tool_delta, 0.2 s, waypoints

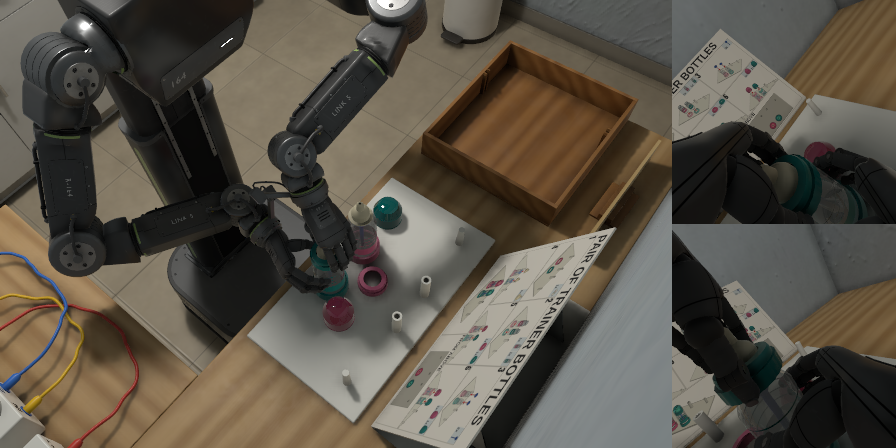R -83 988 514, 94 34 -7, -8 0 -100, 51, tips 13 8 105, 18 71 105, 4 72 105, -10 71 102, -23 67 92. L -78 936 513, 0 100 0, -55 0 84, 53, tips 12 -7 105, 18 -72 105, 4 -72 105, -10 -67 102, -23 -68 92. Base. Camera 1074, -5 85 52, 100 6 0

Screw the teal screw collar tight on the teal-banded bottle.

R500499500500500499486t503541487i499476496m500487497r500493500l500500500 L500500500500500515485t501482498i499511499m500506499r500500500l500500500 B500500500
